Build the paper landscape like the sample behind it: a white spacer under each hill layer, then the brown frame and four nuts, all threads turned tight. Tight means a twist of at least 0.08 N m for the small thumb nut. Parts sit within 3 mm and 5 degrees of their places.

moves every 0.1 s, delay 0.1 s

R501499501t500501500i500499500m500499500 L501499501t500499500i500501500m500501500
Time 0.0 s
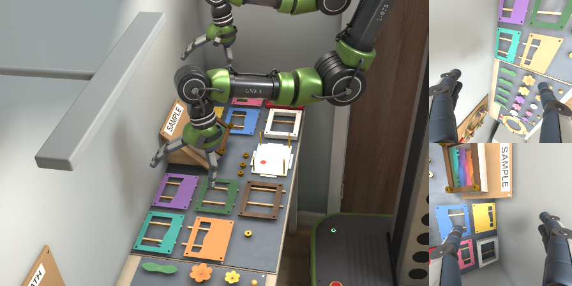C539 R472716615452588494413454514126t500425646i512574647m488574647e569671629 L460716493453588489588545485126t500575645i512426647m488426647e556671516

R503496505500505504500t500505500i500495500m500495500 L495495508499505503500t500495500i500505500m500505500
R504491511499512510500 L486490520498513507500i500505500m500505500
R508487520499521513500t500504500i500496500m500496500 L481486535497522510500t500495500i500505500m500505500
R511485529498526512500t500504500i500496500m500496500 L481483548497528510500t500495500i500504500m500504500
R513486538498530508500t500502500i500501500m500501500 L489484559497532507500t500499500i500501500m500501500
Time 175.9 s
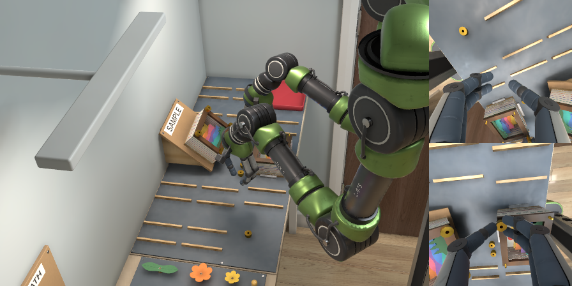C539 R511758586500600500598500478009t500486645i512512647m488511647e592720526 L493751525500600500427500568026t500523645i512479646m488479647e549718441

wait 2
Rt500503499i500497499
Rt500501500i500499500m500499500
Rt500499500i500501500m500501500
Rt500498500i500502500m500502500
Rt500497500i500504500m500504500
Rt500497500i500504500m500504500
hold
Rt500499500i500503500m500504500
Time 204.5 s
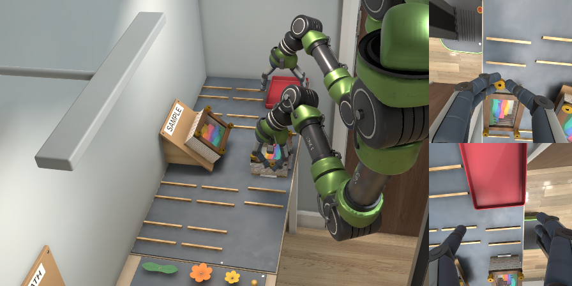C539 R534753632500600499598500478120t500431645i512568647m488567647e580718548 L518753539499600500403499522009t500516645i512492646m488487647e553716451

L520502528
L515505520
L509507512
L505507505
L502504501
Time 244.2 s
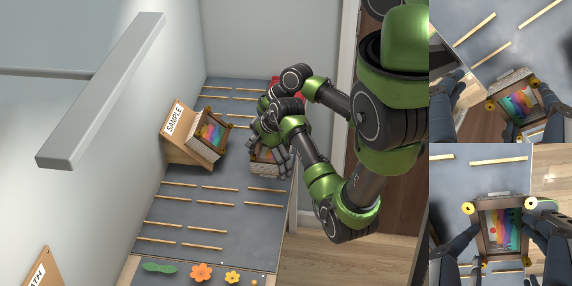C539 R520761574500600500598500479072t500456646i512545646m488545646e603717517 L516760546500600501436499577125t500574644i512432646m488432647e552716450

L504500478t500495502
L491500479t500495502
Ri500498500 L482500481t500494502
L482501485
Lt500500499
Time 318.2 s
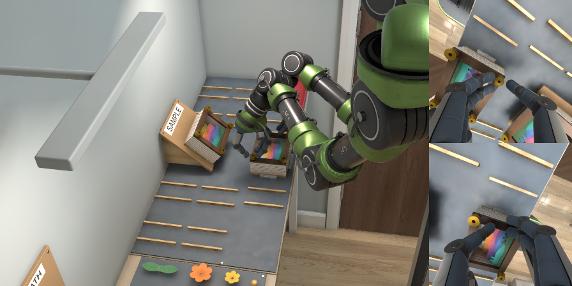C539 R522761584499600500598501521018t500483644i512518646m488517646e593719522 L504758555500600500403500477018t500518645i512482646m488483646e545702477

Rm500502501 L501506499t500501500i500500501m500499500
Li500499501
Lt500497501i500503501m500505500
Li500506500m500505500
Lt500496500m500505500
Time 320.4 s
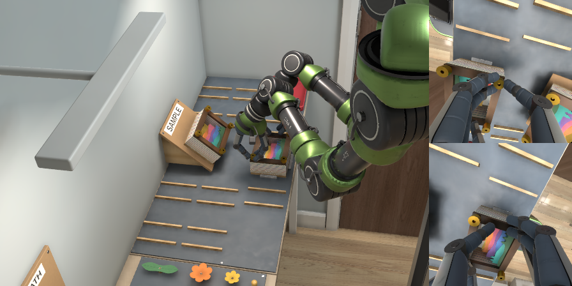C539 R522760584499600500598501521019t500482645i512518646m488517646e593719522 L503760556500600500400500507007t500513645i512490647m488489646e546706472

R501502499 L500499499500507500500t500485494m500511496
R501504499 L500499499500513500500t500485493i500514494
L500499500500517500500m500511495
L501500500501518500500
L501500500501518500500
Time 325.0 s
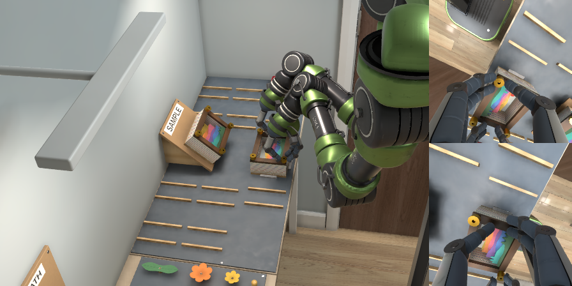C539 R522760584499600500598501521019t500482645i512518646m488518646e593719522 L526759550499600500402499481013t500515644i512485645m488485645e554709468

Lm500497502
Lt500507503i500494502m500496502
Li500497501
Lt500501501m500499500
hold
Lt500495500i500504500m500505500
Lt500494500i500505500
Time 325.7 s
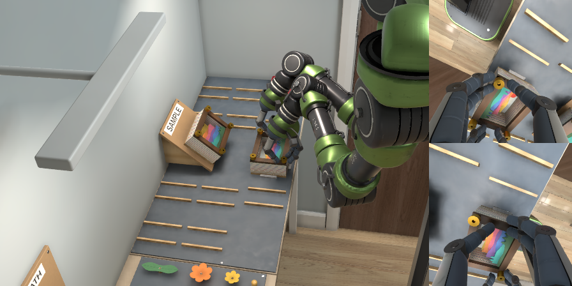C539 R522760584499600500598501521019t500482645i512518646m488518646e593719522 L526760550499600500402499481020t500519646i512482647m488482647e554709468

Lt500494500i500505500m500505500
Lt500494500i500506500
L500500499t500499500i500506500m500501500
Lt500500499
Li500507499
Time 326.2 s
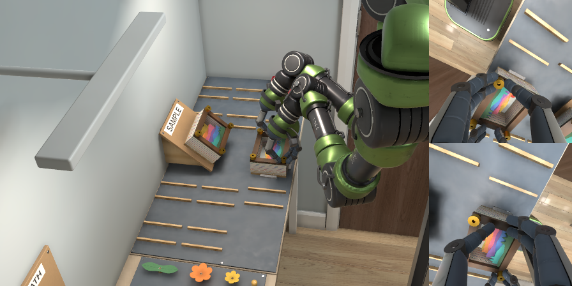C539 R522760584499600500598501521019t500482645i512518646m488518646e593719522 L526760550499600500402499481011t500514647i512488647m488485647e554709468

Lt500497499i500505499m500502499
Lt500491497i500506497m500506497
Lt500485494i500510495m500511496
L500500499500501500500t500482492i500514494m500514495
L500499499500509500500t500485494i500511495m500512496
L500499500500518500500t500488495i500509496m500510496
L500500500501525500500
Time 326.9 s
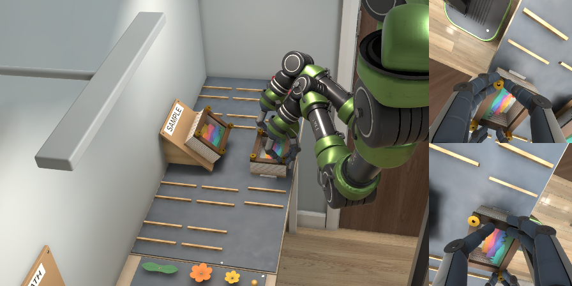C539 R522760584499600500598501521019t500482645i512518646m488518646e593719522 L526760550499600500401499487007t500513645i512490647m488487647e554709467

L500500500501527500500i500510496
L500499500501527500500m500508497
L500499499500527500500
L500499499500527500500t500487495i500512495m500509497
L500500499500527500500t500485494i500514494m500510496
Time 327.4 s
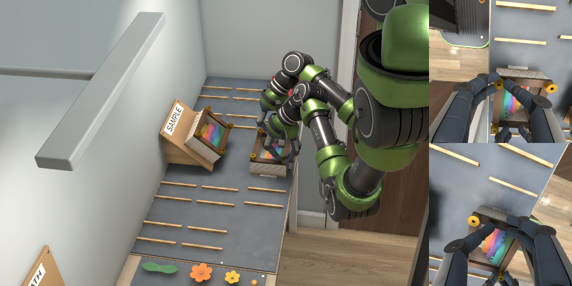C539 R522760584499600500598501521019t500482645i512518646m488518646e593719522 L526760550500600500404500528007t500513645i512490647m488488646e555712461

L501499500500527500500t500484493m500511496
L501499499501527500500i500515493
L501499499501527500500
L500499499501526500500
L500499500500518500500
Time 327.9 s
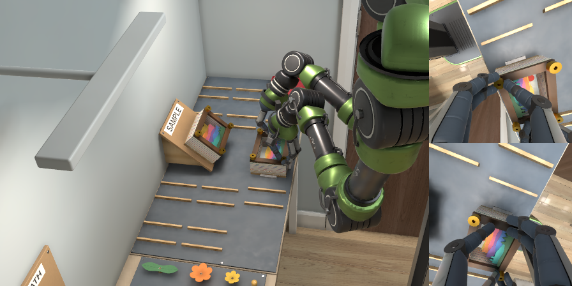C539 R522760584499600500598501521019t500482645i512518646m488518646e593719522 L526760551500600500423500564006t500513645i512489647m488489646e554714455

hold
L500500499500503500500
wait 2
Li500514494
Lt500489495i500509496m500506497
Lt500500498i500500498m500498499
Lt500507500i500493499m500493500
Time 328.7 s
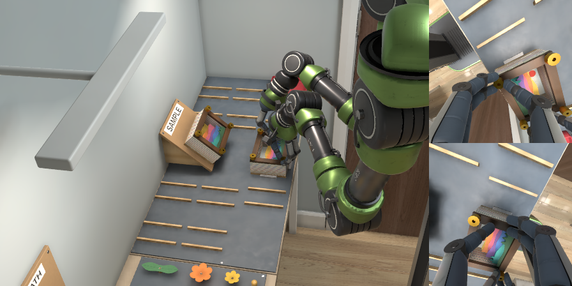C539 R522760584499600500598501521019t500482645i512518646m488518646e593719522 L526760551500600500431500572007t500513645i512488647m488489646e554715454

Lt500508500i500493499m500492500
Lt500507501i500493500m500492501
Lt500503501i500497500m500495501
Lm500499500
R501503499 L501498500
R501499499 L501494500m500501500
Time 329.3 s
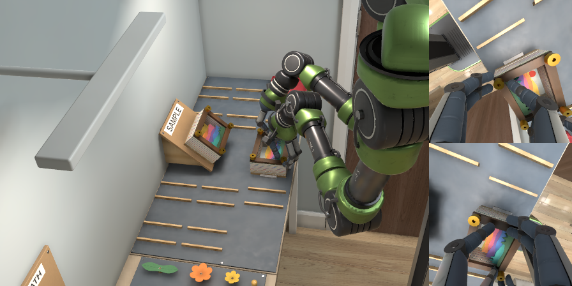C539 R522760584499600500598501521019t500482645i512518646m488518646e593719522 L525760551500600500432500573024t500521646i512480646m488480647e554715454

R501494499 L500488499
R501488499 L494486500500497500500
R499484499501498500500t500499500 L487487500500493500500
R492485500501491500500t500499500 L479491500500490500500
R483489500500483500500 L476495500500490500500
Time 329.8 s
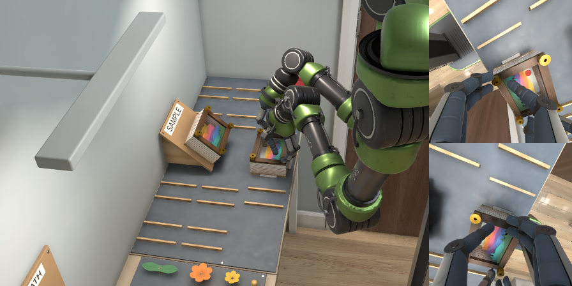C539 R522757584499600500598501521021t500481645i512518646m488518646e593719522 L523756551500600500429500571023t500521646i512480646m488481646e553714455

R475494501500477500500 L479499500500492500500
R472498500500475500500 L485501500500494500500
R477500500500479500500 L493505500
R485500499500485500500 L498509499
R493499499500492500500 L501513498
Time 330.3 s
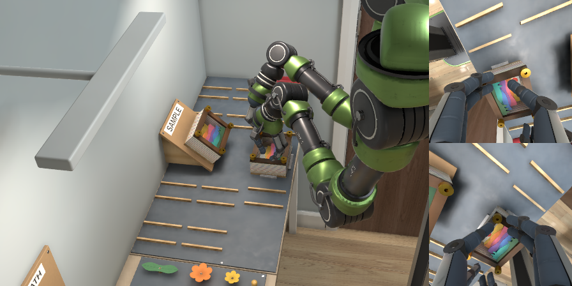C539 R512755585500600501586500550021t500480645i512518646m488518646e585720532 L515756552501600500421500562023t500521646i512480646m488481646e551713458

L501514498
L501512499
L500508499
hold
Lt500501500
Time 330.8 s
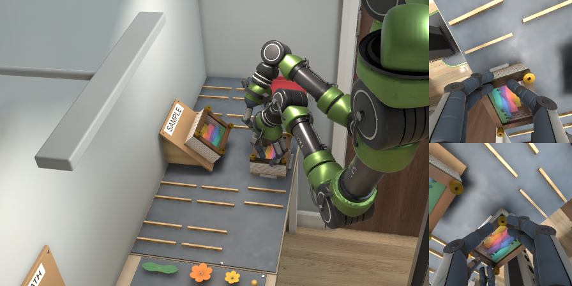C539 R510755585500600500583500556021t500480645i512518646m488518646e583720534 L515760552500600500421500562022t500519645i512480646m488481646e551713458

hold
hold
R501504499t500502500m500499500 L501504498
R501508500t500507498i500496499m500495499
R501511500t500502500i500499500m500498500 Lt500502501
R501511499t500507497i500494498m500494498
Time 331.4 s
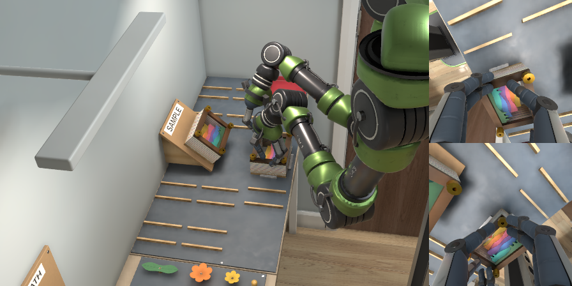C539 R510757586500600501583500556016t500484645i512517646m488516646e583720534 L515760552500600501421500562022t500519645i512480646m488481646e551713458

R501508499t500497501i500501501m500502501 Lm500500501
R501506499
hold
hold
Rm500501500 Lt500502501
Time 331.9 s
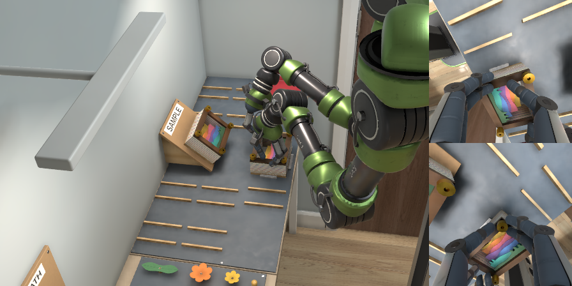C539 R511760586500600501583500556018t500482645i512517647m488517647e584720534 L515760552500600501421500562022t500520645i512480646m488481646e551713458

Rt500504500i500495500m500495500
Lt500503502
Rt500505500i500495500m500495500
Rt500505500i500495500m500494500
Rt500505500i500500499m500499500
Rt500505498i500495498m500495498
Rt500510495i500490496m500491496
Rt500514492i500486494m500486494 Lt500504501
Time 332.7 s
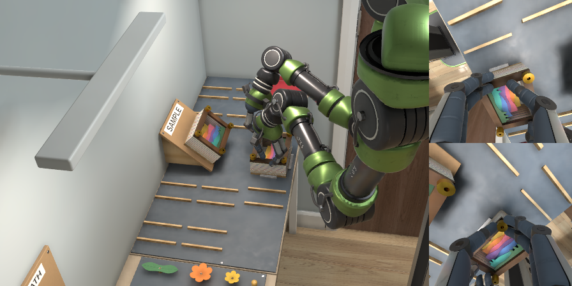C539 R511760586500600500583500556009t500487646i512513647m488513647e584720534 L515760552500600501421499562022t500519646i512480646m488481647e551713458

R500499499500504500500
R500499499500510500500t500514494i500487495
R500499499500515500500
R500499499500518501500
R500499499500519501500 Lt500505501
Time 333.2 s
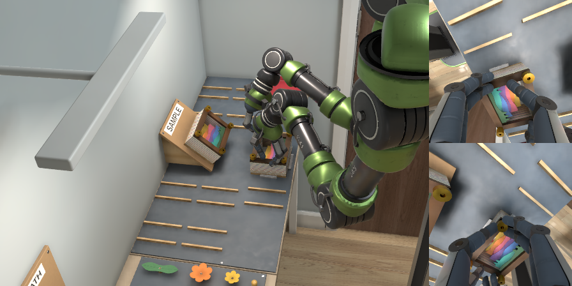C539 R511760586500600500589500545007t500488645i512511646m488512646e585720532 L515760552500600501421500562022t500519646i512480646m488481647e551713458

R500499499500519501500
R500499499500519500500 L501505499
R500499499500519500500
R500499499500516500500
R501499498500510500500 Lm500499500
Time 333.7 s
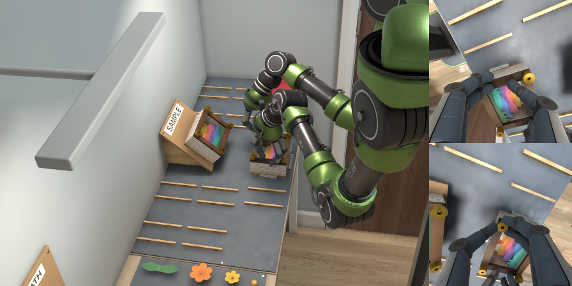C539 R510760586500600500598500519007t500488645i512510646m488513647e588720529 L515760552500600501421500562022t500520645i512480646m488481647e551713458

Ri500491496m500485494
hold
hold
Rt500507497i500496498m500492497 L501500498m500499501
Rt500498501i500501501m500503502 L501494498t500511502i500496500m500494501
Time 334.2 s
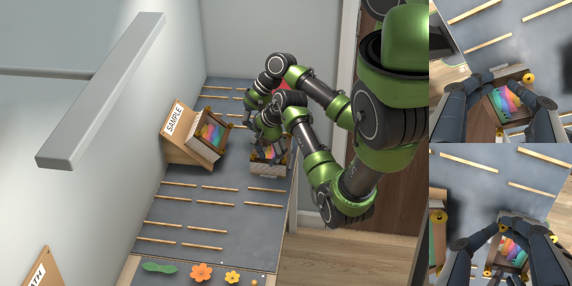C539 R510760586500600500599500513002t500490644i512509645m488509646e589720528 L515760552500600501421500562022t500520645i512480646m488481646e551713458

R501494498t500497500i500502500m500505501 L501489498t500521501i500487501m500483501
R501489499t500496500i500503500m500505500 L501483498500499500500t500525499i500482500m500479500
R501480500500502500500t500496500i500504500m500505500 L501476495500496500500t500513499m500486500
R503473504500504500500t500495500i500506500m500506500 L500472490500492500500t500504499m500491499
R509473512500507500500t500487501i500515501m500513500 L497473477500487500500t500497500m500498500
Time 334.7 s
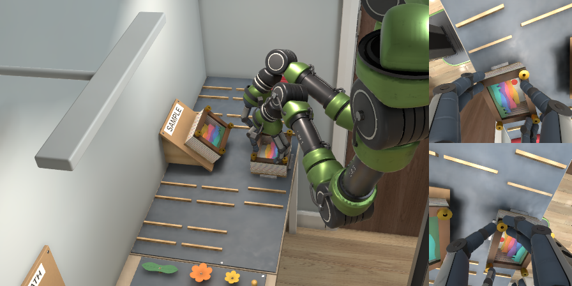C539 R510756586500600500599500511013t500484645i512513646m488516647e588720529 L515754551500600500420500560063t500543646i512464647m488463647e551713458

R517479522500510500500t500480501i500522501m500519500 L494479465500482500500t500497500
R524484533501513500500t500480501i500521501m500519500 L492484456500480500500m500501500
R527485538501515500500i500514500 L492486454500480500500t500498500
R527486538501515500500 L493488458499482500500t500499500
R524487534500514500500 L494490465499485500500
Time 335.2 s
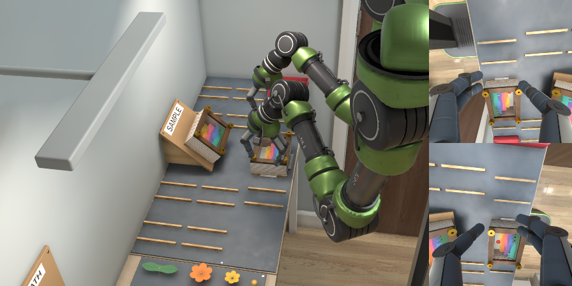C539 R519747598499600500600501494057t500462646i512536647m488537647e586720531 L511745535500600501407500536061t500540646i512462646m488462647e552716451

R520490528500511499500m500501500 L496493476499489500500
R516492522500508499500 L498495485499493501500
R512494515501506499500 L499498491
R508496509501504500500 L500499496
R504497504
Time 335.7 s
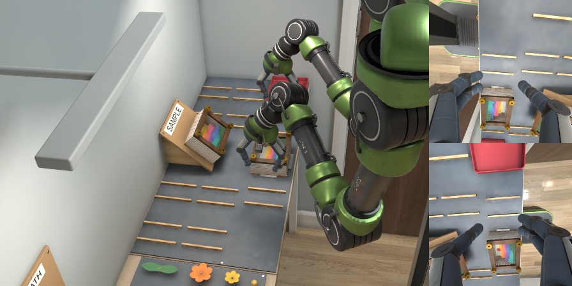C539 R528744609500600500598500479060t500461646i512538647m488538647e584720535 L509743527500600500403500523061t500539646i512462646m488462647e552717446

hold
R501499499500500500500
hold
hold
hold
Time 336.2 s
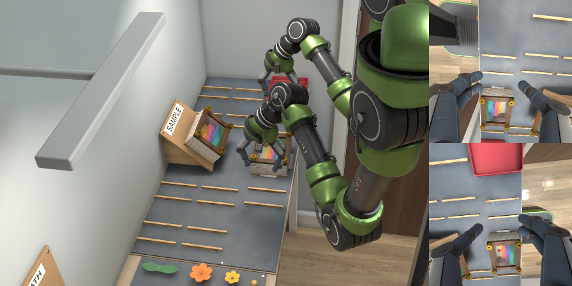C539 R528743610500600500598500478060t500461646i512538647m488538647e584720535 L509743527500600500403500523061t500539646i512462646m488462647e552717446

hold
hold
hold
